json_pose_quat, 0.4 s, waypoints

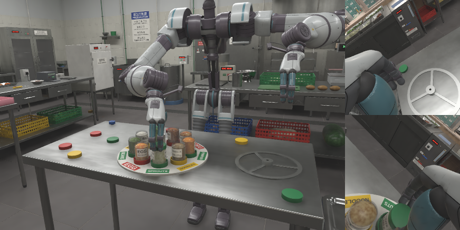R 833 16 95, 1 0 -100, 95 31 1, 48, tips 20 21 153, 29 90 154, 6 90 154. L 576 440 246, 1 0 -100, -100 -1 -1, 75, tips 21 -10 153, 30 -106 155, 6 -106 155. Base. Camera 1666 423 445, -89 -37 -25, -38 92 -3
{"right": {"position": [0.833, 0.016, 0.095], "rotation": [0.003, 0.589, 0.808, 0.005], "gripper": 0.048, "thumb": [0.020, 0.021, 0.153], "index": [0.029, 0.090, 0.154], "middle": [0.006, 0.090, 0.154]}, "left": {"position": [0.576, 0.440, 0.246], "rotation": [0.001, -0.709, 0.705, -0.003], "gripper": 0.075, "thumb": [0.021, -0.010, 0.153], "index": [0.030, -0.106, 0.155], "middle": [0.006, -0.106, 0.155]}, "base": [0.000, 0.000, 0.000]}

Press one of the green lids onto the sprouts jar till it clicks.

{"right": {"position": [0.833, 0.016, 0.103], "rotation": [0.001, 0.589, 0.808, 0.003], "gripper": 0.034, "thumb": [0.024, 0.058, 0.144], "index": [0.029, 0.067, 0.149], "middle": [0.007, 0.078, 0.151]}, "left": {"position": [0.577, 0.440, 0.247], "gripper": 0.076}}
